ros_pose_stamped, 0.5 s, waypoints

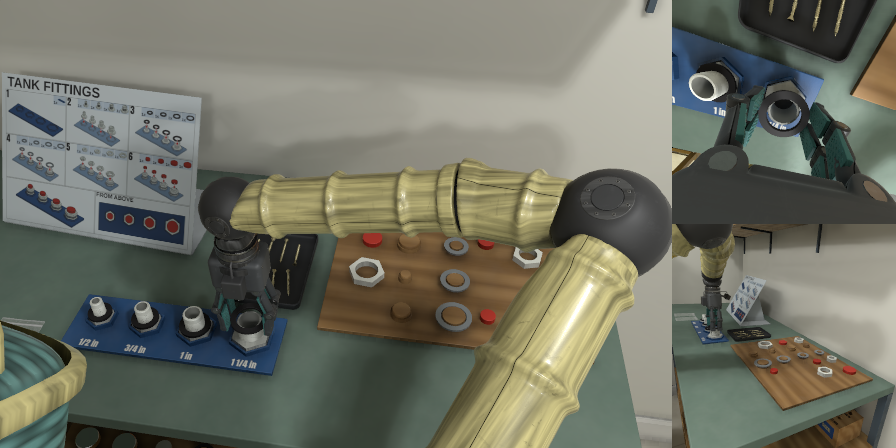R 593 -20 72, 1 0 -100, -1 -100 0, 59. Base. Camera -39 -262 869, 73 11 -67, 14 -99 -1
pose: {position: {x: 0.5925, y: -0.0202, z: 0.0718}, orientation: {x: 1.000, y: -0.004, z: 0.003, w: 0.002}}
gripper: {position: 0.0587}
base: {forward: 0.0000, left: 0.0000, turn_left: 0.000}

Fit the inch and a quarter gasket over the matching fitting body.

pose: {position: {x: 0.5945, y: -0.0197, z: 0.0664}, orientation: {x: 1.000, y: -0.004, z: 0.002, w: 0.002}}
gripper: {position: 0.0585}
base: {forward: 0.0001, left: 0.0000, turn_left: 0.000}
